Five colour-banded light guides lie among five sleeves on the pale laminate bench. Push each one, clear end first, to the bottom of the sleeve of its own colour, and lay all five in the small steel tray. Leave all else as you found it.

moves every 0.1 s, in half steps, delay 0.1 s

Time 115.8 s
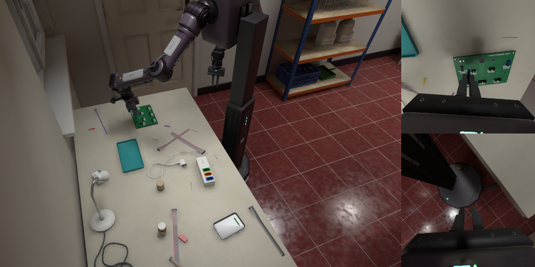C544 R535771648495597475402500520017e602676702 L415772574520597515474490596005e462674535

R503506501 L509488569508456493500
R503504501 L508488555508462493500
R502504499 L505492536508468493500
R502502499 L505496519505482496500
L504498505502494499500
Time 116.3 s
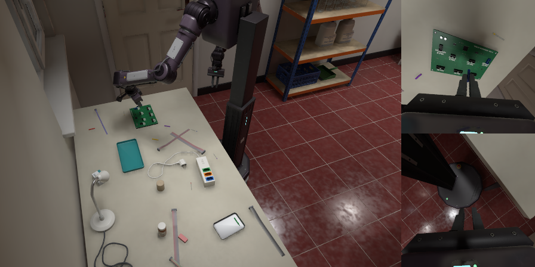C544 R534773648495597475402500519017e601676701 L416770590517594530437487577005e466679538

hold
L502498499
hold
B500501506
B499503517
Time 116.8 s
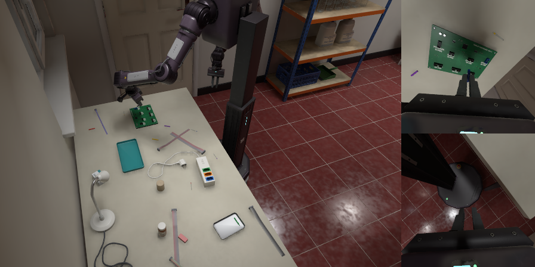C544 R534773648495597475402500519017e601677701 L417770591517593532435487575005e466679538

B497506530
B496508541
B495510551
B494512560
B494513567
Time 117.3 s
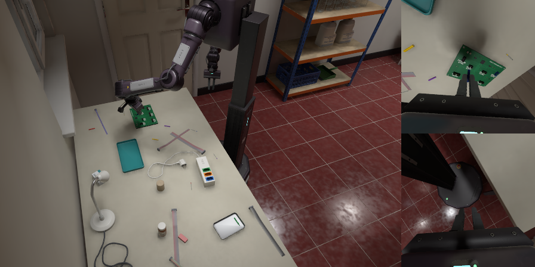C544 R527773641499597474400500504017e588676703 L419770567512593534424487564005e475679524

B493513571
B493514574
R503500501 B493514575
L503498501 B493514573
B493513570
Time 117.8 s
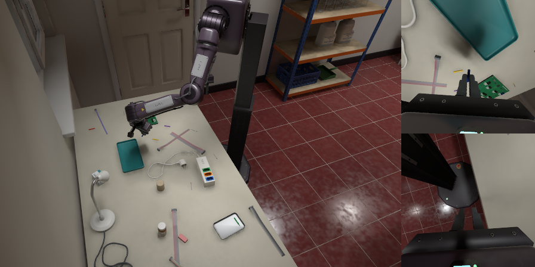C544 R517773625506597475403500476017e559676701 L434770523502593536410487540005e499679498

B494512565
B495511558
B496509548
B496507538
B497505527
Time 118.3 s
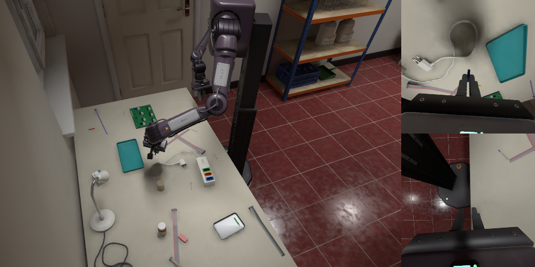C544 R513773610512597477411500455017e535676693 L455770493494593535403486519005e525679482

B499503515
B500502507
B501502510
B502504521
B502507534
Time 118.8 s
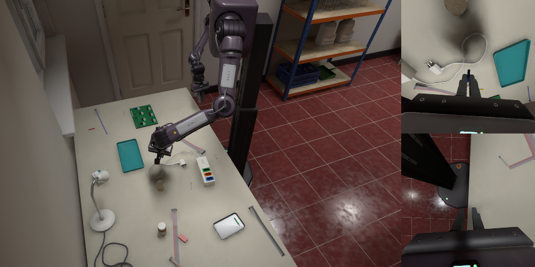C544 R512773606513597478413500450017e528676690 L461770486492593535402487513005e532679479

B502510546
B503512555
B503513563
B503514568
B503515573
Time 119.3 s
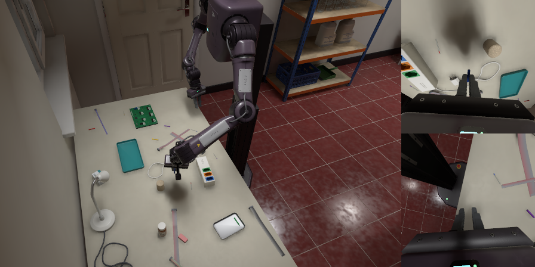C544 R507773591517597481425500433017e508677678 L482770463485593533401487493005e551679471

B504516574
B504516574
B503515571
B503514567
B503512560
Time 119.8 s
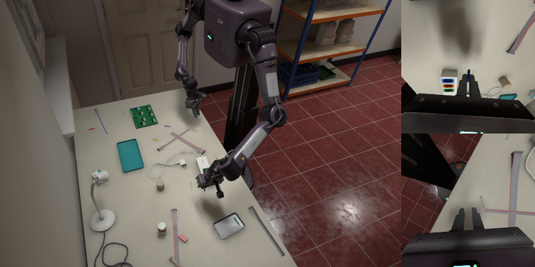C544 R506773569522597487447500415017e483677654 L518770439477593527407487466005e582679467

B503510552
B502509541
B501507530
B501504519
hold
